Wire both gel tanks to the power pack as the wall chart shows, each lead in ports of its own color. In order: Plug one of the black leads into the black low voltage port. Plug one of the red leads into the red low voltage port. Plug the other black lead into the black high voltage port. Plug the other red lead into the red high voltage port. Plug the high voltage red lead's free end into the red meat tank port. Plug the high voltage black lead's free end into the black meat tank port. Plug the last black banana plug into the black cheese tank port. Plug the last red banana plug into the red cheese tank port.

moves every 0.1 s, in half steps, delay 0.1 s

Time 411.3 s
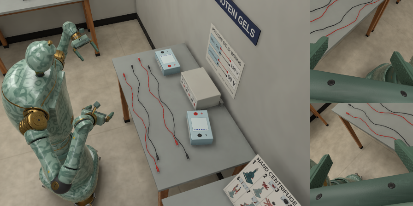C549 R428784482521553582594511469110e389803389 L393796601559558443432498427110e327827623

hold
R500498500 L500498500
Re507504500 Le508504507
R498498501e514508501 L498498501e514508513
Re520512502 Le519512517
Re524514502 L499496498e524512521
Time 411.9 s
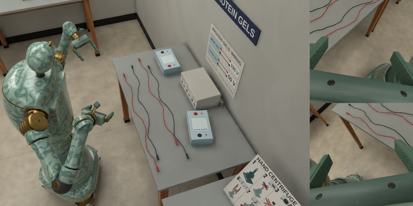C549 R428784482521553582594511469110e392804390 L393796601559558443432498427110e330829625

Re529514502 Le528514525
R499498498e534516503 Le532514528
Re535518505 Le532514528
Re535516505 Le534512527
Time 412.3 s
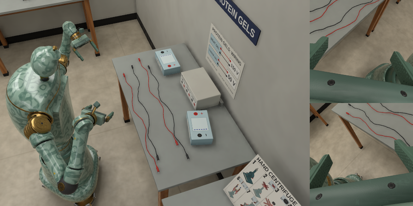C549 R428784482521553582594511469110e398808390 L393796601559558444432498427110e336832631

Re535514505 L499498498e533512525
Re533514506 Le529510523
R500500500e528512505 Le525508520
Re523510503 Le521506516
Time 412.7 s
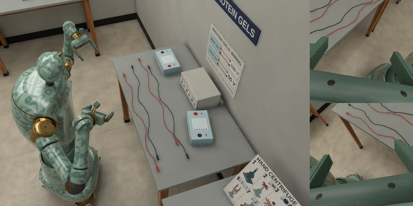C549 R428784482521553582594511469110e405811392 L393796601559558444432498427110e343834636

R500502500e518508503 Le513506511
Re511506503 L500502500
L500502500
hold
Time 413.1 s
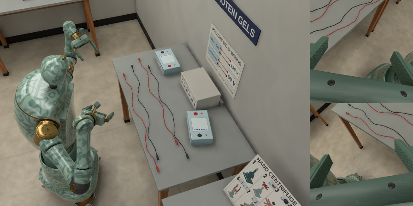C549 R428784482521553582594511469110e408812392 L393796601559558444432498427110e345834638

hold
hold
hold
L510484485500518484460
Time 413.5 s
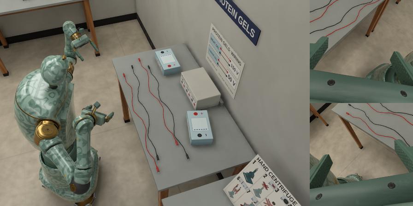C549 R428784482521553582594511469110e408812392 L393796601559558444432498427110e344834638

L520466470500536468460
R500500500 L528442452495552447473
L530416436486566432500
L522392434472566424500
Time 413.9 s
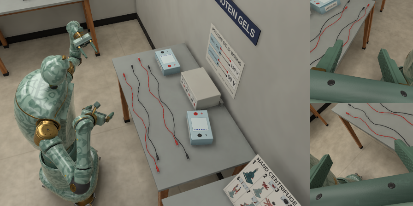C549 R428784482521553582594511469110e408812392 L399784591550535420413525457063e358835638

L513376442457558425500
L509362463442546432500
L512352484431536440500
L525356511424524456500
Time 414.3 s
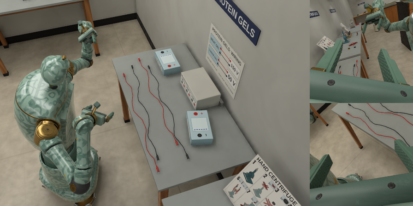C549 R428784482521553582594511469110e408812392 L402755582521480404422556471063e379837634

L544366532421512471500
L568386551424500488500
L589404559427492505500
L609434562437484518500
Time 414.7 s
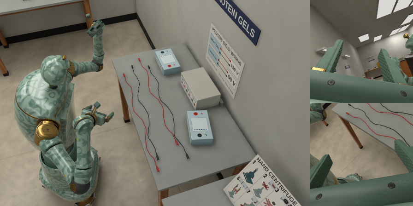C549 R428784482521553582594511469110e408812392 L416729591514431429427541445063e395837625

L623462558447478528500
L633488551455476538500
L633510543465476543500
L610526531478478538500
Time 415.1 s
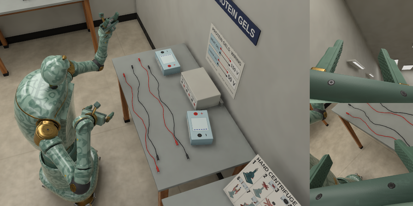C549 R428784482521553582594511469110e408812392 L444725602543420459432502426063e390834630

L586532517488482532500
L577534509493486532500e391360592
L577544506495486535500e412352567
L582556506499484538500e453380534
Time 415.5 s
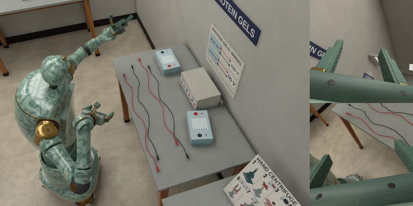C549 R428784482521553582594511469110e408812392 L462732605566431470443481420063e371810647

L586566509501482541500e483420514
L581578509504484546500e500452504
L572588500509486548500
L568602493513488550500
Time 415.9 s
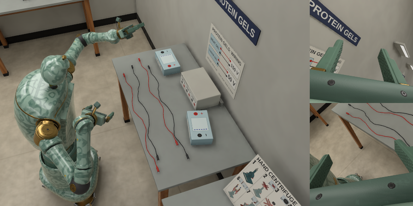C549 R428784482521553582594511469110e408812392 L482751605589460478464467413063e371799648

L564616491517490555500
L552630486522494559500
L538640483529496562500
L523644480531502563500
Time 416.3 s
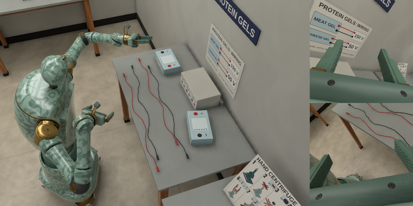C549 R428784482521553582594511469110e408812392 L492776603598499480480471406063e376796647

L505648481534506563500
L488648486538510566500
L470644492540516565500
L459626493537520560500
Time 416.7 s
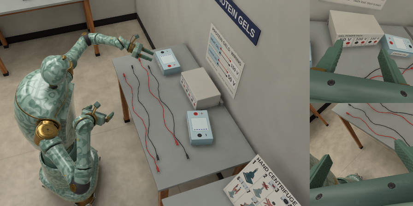C549 R428784482521553582594511469110e408812392 L490808600584550480483490402063e381796646

L462590499529518546500
L472554500519512528500
L485522502
L496504500502500503500
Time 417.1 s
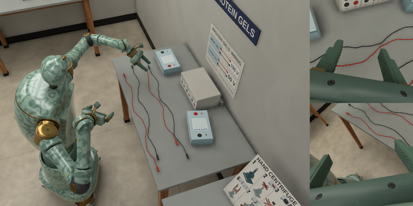C549 R428784482521553582594511469110e408812392 L484822600569570482475500403063e383796645

hold
hold
hold
R497498502502498499500
R494494506503494498500e499500498
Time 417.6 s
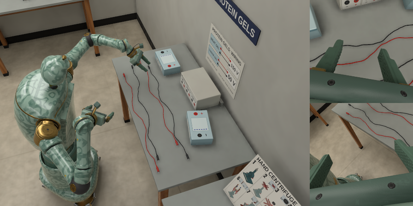C549 R428784482521553582594511469110e408812392 L484822600569571482475500403063e384796645

R492490509506488494500e497498495
R489484513509484492500e495498496
R487478517514480492500e494500494
R485472518520476491500e492502493
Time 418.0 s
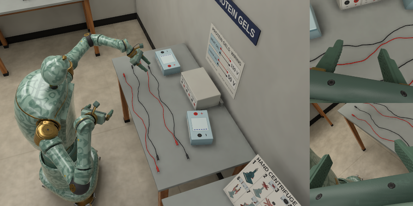C549 R426781484515547587597508479110e407811391 L484822600569571482475500403063e384796645

R485464518525474488500e492504493
R487454517531476487500e488502491
R490444515539478487500e485502490
R496434509544482489500e485502490
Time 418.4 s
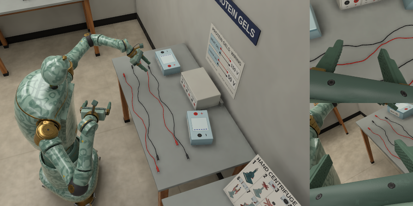C549 R423773488501527596600501499110e405812389 L484822600569571482475500403063e384797645

R510424501551488489500e485502490
R527418491557498490500e482502489
R547414478559510494500e482502489
R570414465560522496500e481500488
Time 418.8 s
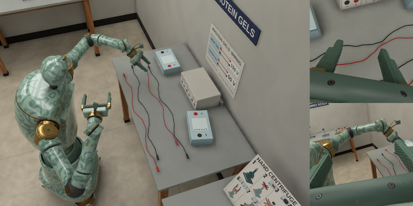C549 R429754487498483599600493501110e401812387 L484822600569571482475500403063e384797645

R595426448557534502500e480500489
R618444432552546510500e480502489
R637468417546558515500e479500487
R653500401536568523500e479500487
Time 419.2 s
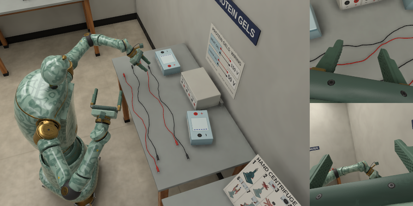C549 R450742475524452584596501473110e397811384 L484822600569571482475500403063e384796645

R656532390522574531500
R647558379513574539500e481500490
R630578373507572544500e484500493
R609596373499568551500e487500494
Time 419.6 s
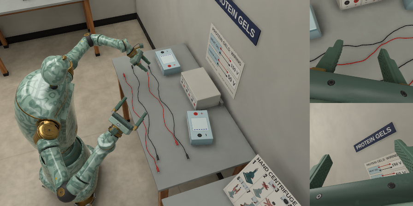C549 R483751451573454550566528430110e393811382 L484822600569570482475500403063e384796645

R584608381492560555500e490500494
R559616390487550558500e491500496
R536624398484542560500e491500496
R515624410481534559500e491500496
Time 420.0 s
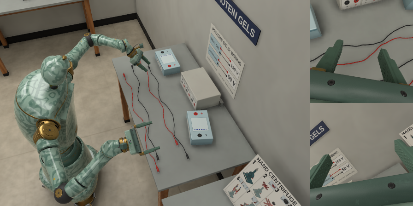C549 R500775426599493515517539409110e391811381 L484822600569570482475500403063e384796645

R498620425480526558500e494500497
R484614436480518558500e496500498
R473602449479512556500e496498498 Le498494501
R467586459480506550500e497498499
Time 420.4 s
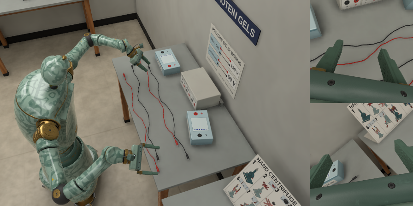C549 R499801410593536496487524404110e389811380 L484822600569571482475500403063e384796645

R464572465484502544500e497500499
R464562474485498538500e496500498
R467550479488496532500e500500500
R473536485492496526500
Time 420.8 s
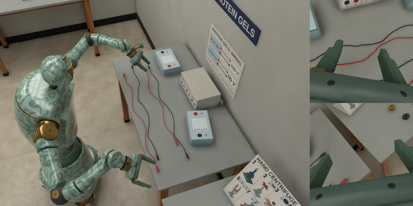C549 R491818403576564490483505402110e388811380 L484822600569571482475500403063e384796645

R478526490493498520500
R486516492495498512500
R494506497
hold
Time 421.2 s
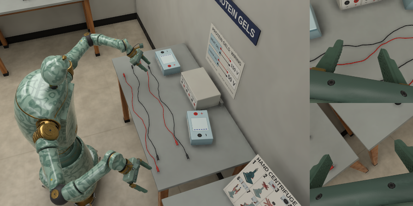C549 R487822401570570489484500401110e387810379 L484822600569571482475500403063e384796645

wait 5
R498498501
hold
hold
L502510520500480500500
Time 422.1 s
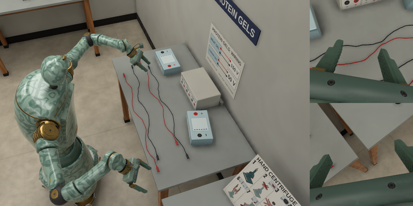C549 R487822401570570489484500401110e387810379 L484822600569571482475500403063e384796645

L505524541499458503500
L506532554499444503500
L507534561501436502500
L506536563501430502500
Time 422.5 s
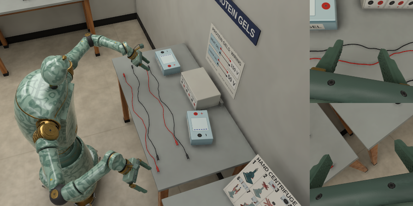C549 R487822401570570489484500401110e387810379 L486828611569572509514499401063e386797644

L505538564499428503500
L502538564499430503500
L501538562499430503500
L499538563499430503500e550504471
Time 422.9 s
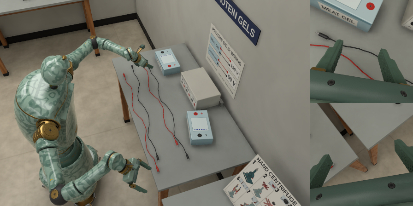C549 R487822401570570489484500401110e387810379 L487837625553573542562499422063e395799640

L497538559498430504500
L496536558497430502500
L495540556498430501500
L497540550499434503500
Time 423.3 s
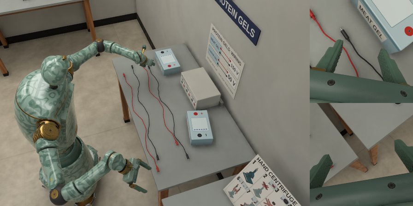C549 R487822401570570489484500401110e388810379 L487846638524575561593499464063e406801632

L496538541498438501500
L494536533498444501500
L493534527498452501500
L496530521497462499500
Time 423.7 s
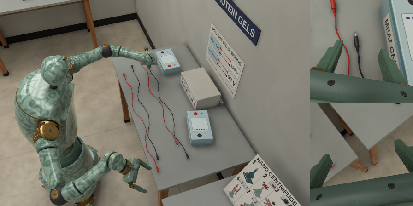C549 R487822401570570489484500401110e388810379 L486855647494576564600500509063e416804622

L496522514497470499500
L497512506500484500500
L498502501500496500500
hold
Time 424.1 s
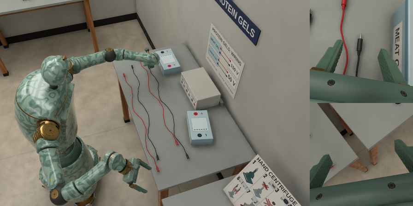C549 R487822401570570489484500401110e388810379 L486857649487577563598500520063e420806616

hold
L499520510500502500465
L499538519500504500500
L500544521500504500500
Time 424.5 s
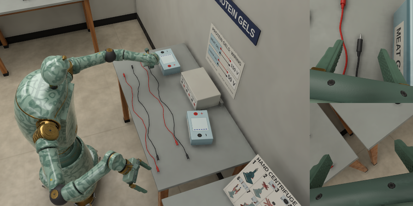C549 R487822401570570489484500401110e388810379 L486862651488577563598500518063e420808616

L499540514502504499500
L498532508
L499524505
L499514503
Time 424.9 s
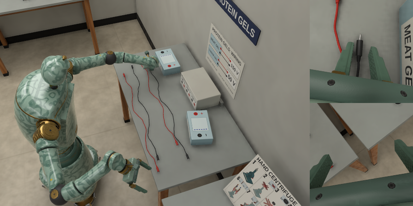C549 R487822401570570489484500401110e388810379 L486869653489577563599500517028e420811615

hold
hold
hold
L498502501498500501473
hold
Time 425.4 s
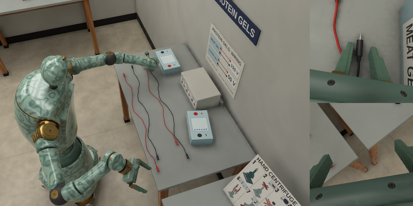C549 R487822401570570489484500401110e387810379 L486869653489577563599500517017e421811614

L498502501
hold
L498490501
L499466498
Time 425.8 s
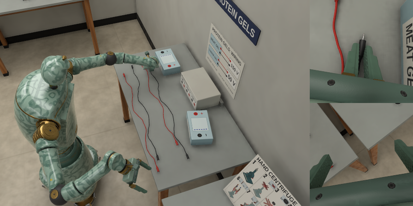C549 R487822401570570489484500401110e388811379 L486868653489577563599500517010e421811614

L503438489499506498500e490466527
L506420478500514500500e486458531
L515416462500524500500
L523420443500534500500
